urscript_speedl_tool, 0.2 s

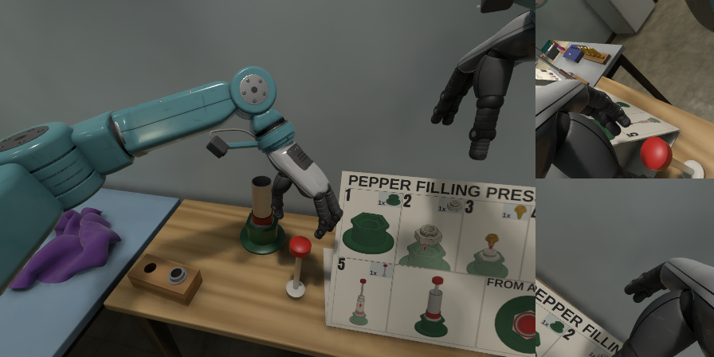R 258 125 304, 0 100 0, 23 0 97, 96, tips 15 -12 123, 21 106 124, 4 106 125. L 55 291 302, 0 100 1, -85 -1 53, 62, tips 16 -8 124, 21 -85 125, 4 -85 125. Base. Camera 497, 0 56 83, 100 0 0

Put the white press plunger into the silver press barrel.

speedl(in_tool([0.000, 0.000, 0.000, 0.00, 0.00, 0.00]), a=5) # right
rq_move(0) # right
set_thumb([0.000, 0.000, 0.000]) # right
set_index([0.000, 0.000, 0.000]) # right
set_middle([0.000, 0.000, 0.000]) # right
speedl(in_tool([0.021, -0.031, 0.043, -0.02, 0.00, 0.07]), a=5) # left
rq_move(89) # left
set_thumb([0.000, 0.000, 0.000]) # left
set_index([0.000, 0.000, 0.000]) # left
set_middle([0.000, 0.000, 0.000]) # left
set_base([0.000, 0.000, 0.00])
